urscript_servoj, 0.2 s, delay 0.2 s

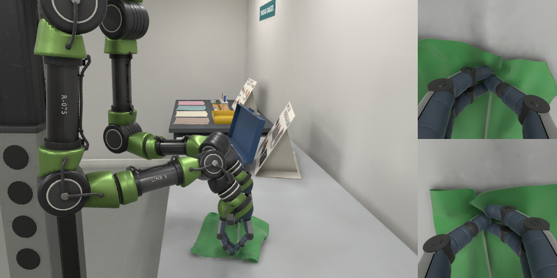R joints -26 -13 110 -23 -63 -143, 420 -102 837, 1 0 -100, -99 13 -1, 0, tips 0 -6 145, 12 6 147, -12 5 147. L joints -26 -10 107 -15 -60 -156, 439 72 838, 1 0 -100, 100 -10 1, 0, tips 0 5 146, 12 -5 147, -12 -5 147. Torso joints 689. Base. Camera 355 -984 1351, -1 97 -24, 100 1 1
servoj([-0.4460, -0.2251, 1.9165, -0.4053, -1.1073, -2.4918]) # right
rq_move(255) # right
set_thumb([0.000, -0.006, 0.145]) # right
set_index([0.012, 0.006, 0.147]) # right
set_middle([-0.012, 0.005, 0.147]) # right
servoj([-0.4570, -0.1667, 1.8648, -0.2643, -1.0405, -2.7276]) # left
rq_move(255) # left
set_thumb([0.000, 0.005, 0.146]) # left
set_index([0.012, -0.005, 0.147]) # left
set_middle([-0.012, -0.005, 0.147]) # left
set_torso([0.689])
set_base([0.000, 0.000, 0.0000])

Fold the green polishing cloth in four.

servoj([-0.4471, -0.2249, 1.9299, -0.4033, -1.1212, -2.4973]) # right
set_thumb([0.000, 0.016, 0.133]) # right
set_index([0.012, -0.011, 0.138]) # right
set_middle([-0.012, -0.012, 0.138]) # right
servoj([-0.4576, -0.1663, 1.8780, -0.2623, -1.0552, -2.7318]) # left
set_thumb([0.000, -0.017, 0.132]) # left
set_index([0.012, 0.014, 0.138]) # left
set_middle([-0.012, 0.012, 0.138]) # left
set_base([0.000, 0.000, 0.0001])
